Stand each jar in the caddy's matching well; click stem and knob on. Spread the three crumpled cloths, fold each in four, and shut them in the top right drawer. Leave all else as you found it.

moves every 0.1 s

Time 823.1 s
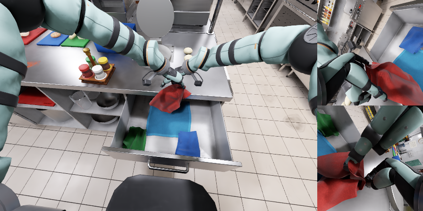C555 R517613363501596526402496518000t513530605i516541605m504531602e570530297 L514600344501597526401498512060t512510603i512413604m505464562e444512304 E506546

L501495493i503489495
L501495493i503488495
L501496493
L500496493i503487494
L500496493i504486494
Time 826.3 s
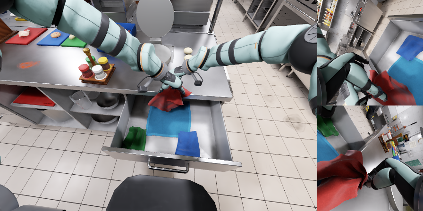C555 R517612363501596526402496518000t513530605i516541605m504531602e570529297 L511597333502597525401499511060t512510603i513411604m505464562e441505300 E506546

R501488496 L487495493499495499500
R500485496 L484494491498494499500
R501484495499500500500 L481494490497494499500
R501484494498500500500 L480494490497493499500
R501484494 L481494490498492499500
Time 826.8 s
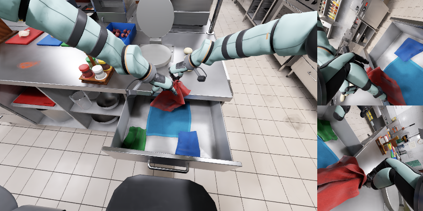C555 R517605362500597525402495517000t513530605i516541605m504531602e572524296 L503595329502598522400502500060t512510603i513411604m505464562e433501297 E506546

R501484494498500500500 L481494490498493499500
R501484493 L481494490497493498500
R500484493498501500500 L480494490495492498500
R500485493498501500500 L481494490494491498500
R501484493498500500500 L484496491492491497500
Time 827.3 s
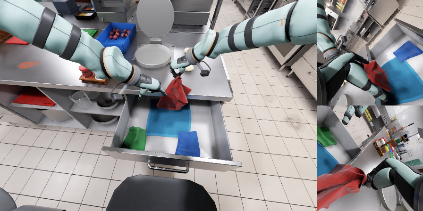C555 R518597358500598522402496519000t513530605i516541605m504531602e572517293 L492592323503599514402505483060t512510603i513411604m505464562e423497292 E506546

R501485492498500500500 L487497493490492497500
R501485493498501500500 L489497495490492497500
R501484493498501500500 L491497496490492496500
R501484493498500500500 L491498495489492496500
R501484493498500500500 L491498495489492496500
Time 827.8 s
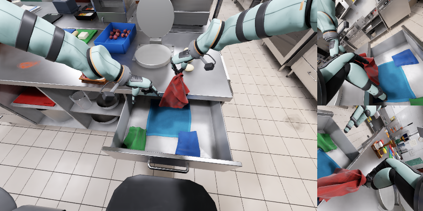C555 R518589355500598518402496519000t513530605i516541605m504531602e573510290 L486591320509599495406507467060t512510603i513411604m505464562e415499290 E506546

R501485493498500500500 L491498495489492496500
R501484493498501499500 L491499495489492496500
R501485492498501500500 L491499495490492496500
R500485492498501500500 L491498495490492496500
R500485491498500500500 L491498495489493496500
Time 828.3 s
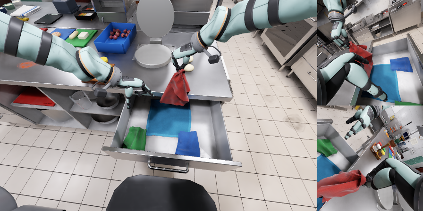C555 R518581351501599515402498521000t513530605i516541605m504531602e572504286 L481591318519595477413506451060t512510603i513411604m505464562e408501288 E506546

R501486491498500500500e503494495 L491498495489493496500
R501486491498501500500e504494495 L491499495489492496500
R501486490498501500500 L491499495490492496500
R500486490498501500500 L491498496490491496500
R500487489497501500500 L491499496491491495500
